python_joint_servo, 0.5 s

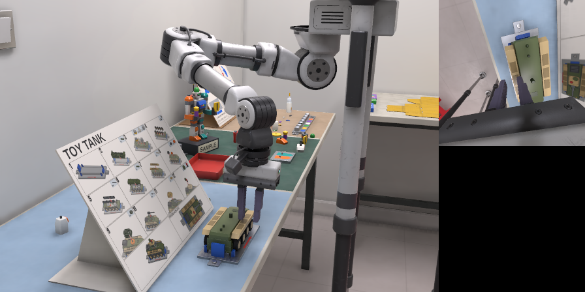R joints -25 100 -103 122 -90 75 55, 288 406 71, 4 1 -100, 100 3 4, 22. Torso joints 658. Base. Camera 5 1373 520, 33 -90 -28, -94 -34 1
arm.servo_j([-0.440, 1.750, -1.796, 2.136, -1.567, 1.315, 0.954])
arm.gripper.move(0.022)
torso.move(0.658)
base.move(0.000, 0.000, 0.000)

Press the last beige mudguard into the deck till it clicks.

arm.servo_j([-0.441, 1.702, -1.833, 2.111, -1.591, 1.279, 0.934])
